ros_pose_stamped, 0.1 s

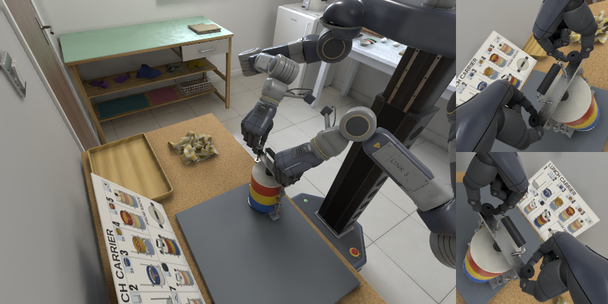R 424 -108 208, 0 0 -100, 92 39 0, 12, tips 16 25 125, 16 60 126, 6 44 70, -10 42 62, -22 40 56. L 433 33 207, 0 0 -100, -85 52 0, 11, tips 15 -26 124, 16 -59 125, 6 -45 63, -10 -42 56, -22 -42 51. Base. Camera 782 318 707, -37 -62 -69, -87 49 2
right_pose: {position: {x: 0.4240, y: -0.1079, z: 0.2083}, orientation: {x: 0.554, y: 0.832, z: -0.002, w: 0.000}}
right_gripper: {position: 0.0125}
right_thumb: {thumb_x: 0.0155, thumb_y: 0.0250, thumb_z: 0.1245}
right_index: {index_x: 0.0160, index_y: 0.0604, index_z: 0.1258}
right_middle: {middle_x: 0.0065, middle_y: 0.0445, middle_z: 0.0701}
right_ring: {ring_x: -0.0101, ring_y: 0.0421, ring_z: 0.0620}
right_little: {little_x: -0.0223, little_y: 0.0405, little_z: 0.0562}
left_pose: {position: {x: 0.4332, y: 0.0328, z: 0.2066}, orientation: {x: -0.488, y: 0.873, z: 0.001, w: 0.001}}
left_gripper: {position: 0.0112}
left_thumb: {thumb_x: 0.0151, thumb_y: -0.0256, thumb_z: 0.1242}
left_index: {index_x: 0.0157, index_y: -0.0588, index_z: 0.1255}
left_middle: {middle_x: 0.0063, middle_y: -0.0447, middle_z: 0.0631}
left_ring: {ring_x: -0.0104, ring_y: -0.0421, ring_z: 0.0562}
left_little: {little_x: -0.0219, little_y: -0.0417, little_z: 0.0510}
base: {forward: 0.0000, left: 0.0000, turn_left: 0.000}

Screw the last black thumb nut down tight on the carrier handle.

right_pose: {position: {x: 0.4235, y: -0.1069, z: 0.2082}, orientation: {x: 0.554, y: 0.832, z: -0.002, w: 0.000}}
right_gripper: {position: 0.0173}
right_thumb: {thumb_x: 0.0116, thumb_y: 0.0220, thumb_z: 0.1235}
right_index: {index_x: 0.0179, index_y: 0.0637, index_z: 0.1252}
right_middle: {middle_x: 0.0065, middle_y: 0.0445, middle_z: 0.0697}
right_ring: {ring_x: -0.0101, ring_y: 0.0421, ring_z: 0.0617}
right_little: {little_x: -0.0220, little_y: 0.0405, little_z: 0.0558}
left_pose: {position: {x: 0.4330, y: 0.0331, z: 0.2065}, orientation: {x: -0.488, y: 0.873, z: 0.001, w: 0.001}}
left_gripper: {position: 0.0000}
left_thumb: {thumb_x: 0.0161, thumb_y: -0.0357, thumb_z: 0.1221}
left_index: {index_x: 0.0179, index_y: -0.0481, index_z: 0.1216}
left_middle: {middle_x: 0.0062, middle_y: -0.0448, middle_z: 0.0631}
left_ring: {ring_x: -0.0101, ring_y: -0.0416, ring_z: 0.0564}
left_little: {little_x: -0.0214, little_y: -0.0413, little_z: 0.0511}
